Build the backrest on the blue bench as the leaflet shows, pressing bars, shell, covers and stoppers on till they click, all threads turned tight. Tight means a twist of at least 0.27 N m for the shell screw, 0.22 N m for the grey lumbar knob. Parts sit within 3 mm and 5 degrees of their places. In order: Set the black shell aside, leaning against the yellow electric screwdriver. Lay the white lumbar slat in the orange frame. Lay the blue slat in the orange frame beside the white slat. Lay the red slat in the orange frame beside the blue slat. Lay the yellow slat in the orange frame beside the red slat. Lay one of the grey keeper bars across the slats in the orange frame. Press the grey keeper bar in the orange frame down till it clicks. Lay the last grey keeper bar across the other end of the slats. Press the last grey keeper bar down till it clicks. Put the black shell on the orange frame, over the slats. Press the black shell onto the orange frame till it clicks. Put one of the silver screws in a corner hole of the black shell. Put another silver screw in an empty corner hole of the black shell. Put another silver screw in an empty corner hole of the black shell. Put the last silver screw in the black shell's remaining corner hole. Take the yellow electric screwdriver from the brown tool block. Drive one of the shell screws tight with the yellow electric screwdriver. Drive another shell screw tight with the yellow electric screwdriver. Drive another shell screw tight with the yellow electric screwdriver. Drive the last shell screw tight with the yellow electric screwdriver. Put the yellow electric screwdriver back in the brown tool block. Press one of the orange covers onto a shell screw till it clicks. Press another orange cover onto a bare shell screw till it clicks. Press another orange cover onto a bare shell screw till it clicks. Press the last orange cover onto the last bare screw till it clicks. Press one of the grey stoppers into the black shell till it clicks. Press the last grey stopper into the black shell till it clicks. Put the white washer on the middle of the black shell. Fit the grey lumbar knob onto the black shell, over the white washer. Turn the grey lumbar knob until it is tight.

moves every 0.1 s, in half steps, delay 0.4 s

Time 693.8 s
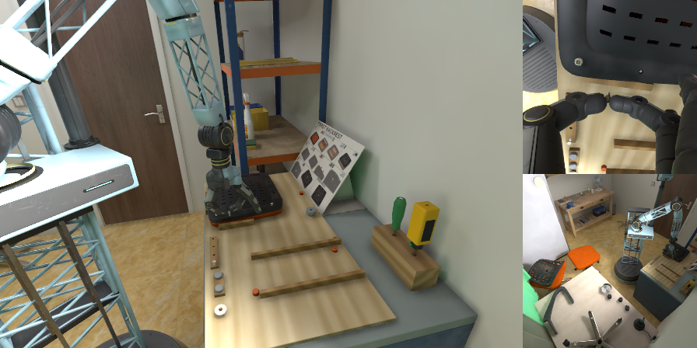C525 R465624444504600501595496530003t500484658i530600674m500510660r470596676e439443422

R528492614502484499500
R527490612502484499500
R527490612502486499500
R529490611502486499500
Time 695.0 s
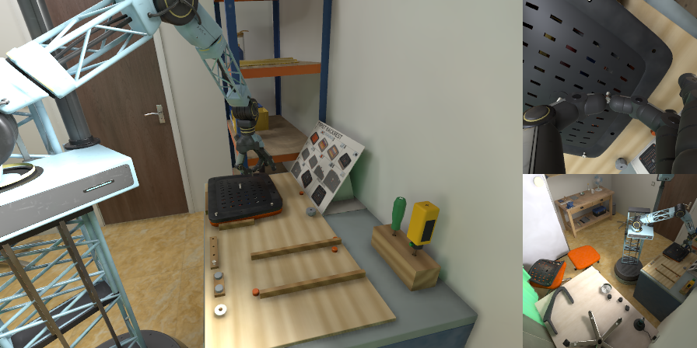C525 R485618515503600502581496559003t500484658i530600674m500510660r470596676e444466443

R502538508
hold
R500500500
R499498498
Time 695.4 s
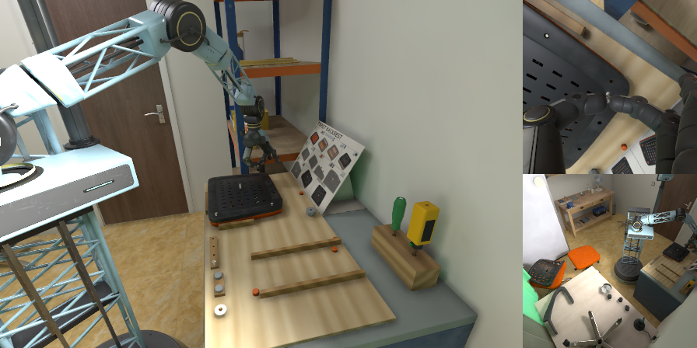C525 R490621534503600502577496564003t500484658i530600674m500510660r470596676e445481451

hold
R499502498500504500500
R498504497500512500500
R496508498500512500500
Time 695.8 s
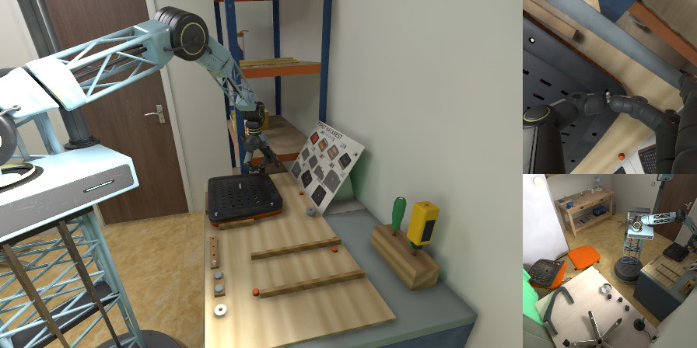C525 R490626536503600503577496564003t500484658i530600674m500510660r470596676e445485453

R499508498
R499508498500502500500
R500506500
R498504501
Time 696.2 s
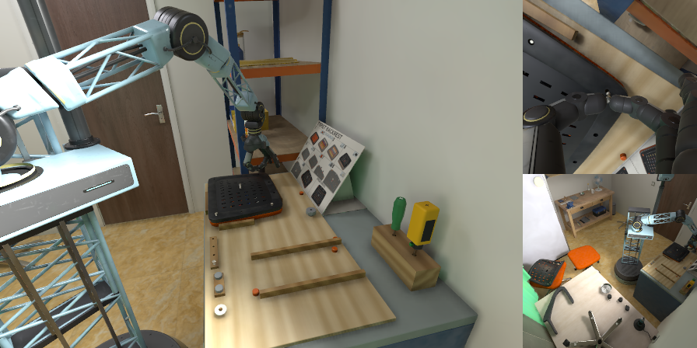C525 R490626535503600503579496561003t500484658i530600674m500510660r470596676e445485453

R498502501
hold
hold
R499504498
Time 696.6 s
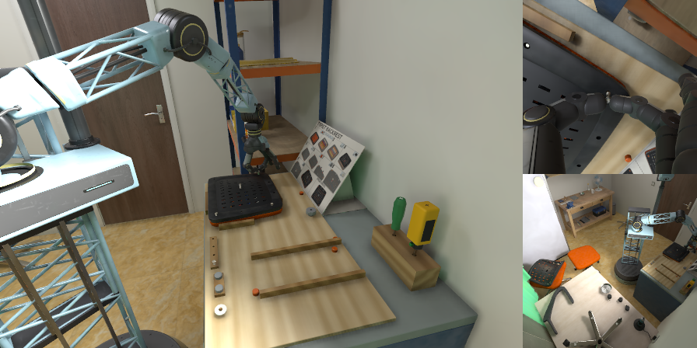C525 R490628535503600503581496559003t500484658i530600674m500510660r470596676e445486454

R500506500t500505497i500499500m500494497r500499500
R500506500t500502499m500498499
Rt500499500i500501500m500501500r500501500
Ri500501500r500501500
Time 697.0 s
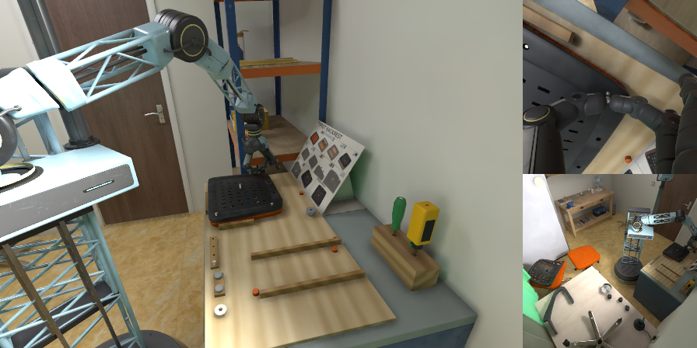C525 R490628535504600503581496559003t500484658i530600674m500510660r470596676e445486454

Rt500498500m500501500
Rt500497500i500504498m500503500r500505497
Rt500495500i500512492m500507500r500516491
Rt500494500i500517488m500509500r500520487
